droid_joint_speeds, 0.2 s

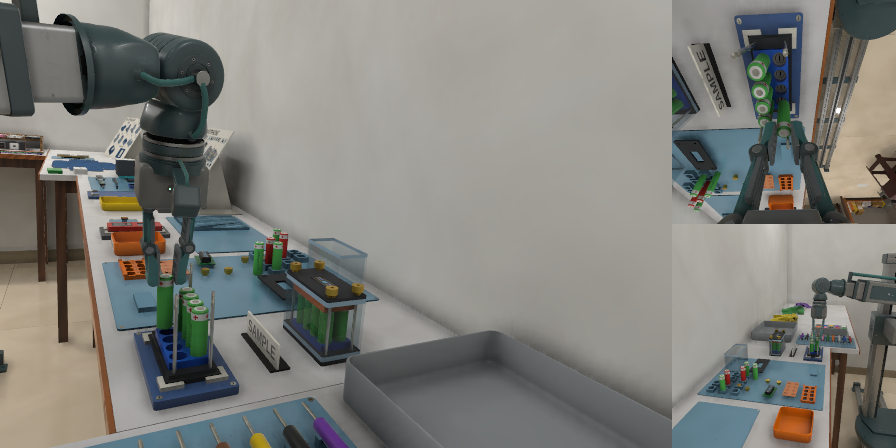R joints 72 96 25 24 9 -93 -71, 245 -481 909, 17 0 -98, 0 100 0, 17. Torso joints 586. Base. Camera -307 -379 1086, 84 -50 -19, -50 -86 9

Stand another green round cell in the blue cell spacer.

[0.01, -0.03, 0.004, 0.004, 0.00, 0.03, -0.02, 0.88, 0.000, 0.000, 0.000, 0.00]
